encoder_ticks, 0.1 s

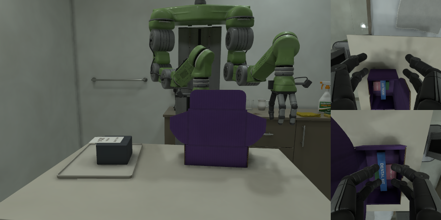R joints -27 -4 73 44 121 147 -33, 487 9 126, 0 1 -100, -100 -1 0, 23, tips 18 -21 146, 18 19 146, -18 19 145, -18 -17 146. L joints 12 -12 85 45 114 155 -78, 505 290 166, 3 1 -100, 100 0 3, 80, tips 18 48 147, 18 -48 147, -18 -48 147, -18 48 147. Torso joints 723. Base. Camera 1388 -5 341, -98 -13 -17, -13 99 0
1744,2000,2876,2552,3424,3724,1671,23,18,-21,146,18,19,146,-18,19,145,-18,-17,146,2187,1913,3012,2557,3342,3813,1156,80,18,48,147,18,-48,147,-18,-48,147,-18,48,147,723,0,0,2048

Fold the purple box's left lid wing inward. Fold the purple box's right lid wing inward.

1790,1947,3007,2508,3380,3800,1569,23,18,-21,147,18,21,147,-18,21,146,-18,-21,147,2183,1892,3025,2593,3345,3808,1163,80,18,49,147,18,-48,147,-18,-48,147,-18,48,147,723,0,0,2048
